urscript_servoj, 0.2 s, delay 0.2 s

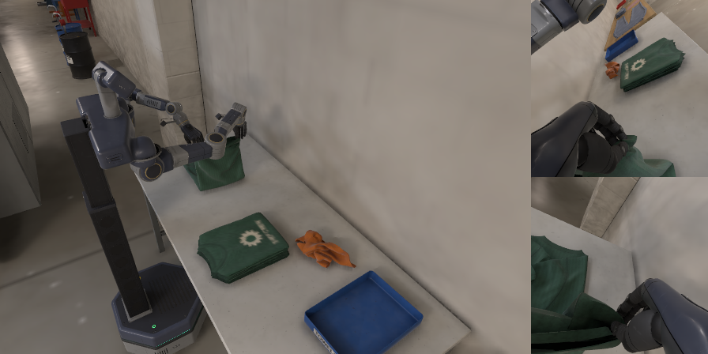R joints -10 87 -75 30 92 -64 -29, 631 128 252, -2 -5 -100, 42 91 -5, 0, tips 15 44 122, 17 58 126, 3 56 124, -12 52 121, -27 53 109. L joints 69 96 -97 119 113 -42 -31, 381 127 253, 3 -10 -99, -34 93 -10, 0, tips 17 -47 121, 20 -61 126, 4 -57 125, -13 -53 122, -28 -55 109. Torso joints 640. Base. Camera -102 -1426 1231, 41 70 -59, 86 -51 -1
servoj([-0.1788, 1.5168, -1.3169, 0.5199, 1.5981, -1.1171, -0.5120]) # right
rq_move(255) # right
set_thumb([0.015, 0.044, 0.122]) # right
set_index([0.017, 0.058, 0.126]) # right
set_middle([0.003, 0.056, 0.124]) # right
set_ring([-0.012, 0.052, 0.121]) # right
set_little([-0.027, 0.053, 0.109]) # right
servoj([1.2035, 1.6779, -1.6860, 2.0761, 1.9692, -0.7341, -0.5384]) # left
rq_move(255) # left
set_thumb([0.017, -0.047, 0.121]) # left
set_index([0.020, -0.061, 0.126]) # left
set_middle([0.004, -0.057, 0.125]) # left
set_ring([-0.013, -0.053, 0.122]) # left
set_little([-0.028, -0.055, 0.109]) # left
set_torso([0.640])
set_base([0.000, 0.000, 0.0000])

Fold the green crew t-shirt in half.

servoj([-0.1764, 1.5169, -1.3153, 0.5190, 1.5984, -1.1185, -0.5160]) # right
set_thumb([0.019, 0.071, 0.108]) # right
set_index([0.020, 0.039, 0.117]) # right
set_middle([0.004, 0.049, 0.121]) # right
set_little([-0.027, 0.054, 0.109]) # right
servoj([1.1961, 1.6784, -1.6889, 2.0755, 1.9635, -0.7295, -0.5305]) # left
set_thumb([0.020, -0.072, 0.107]) # left
set_index([0.020, -0.040, 0.118]) # left
set_middle([0.005, -0.050, 0.121]) # left
set_ring([-0.013, -0.054, 0.122]) # left
set_little([-0.028, -0.056, 0.109]) # left
set_base([0.000, 0.000, -0.0002])
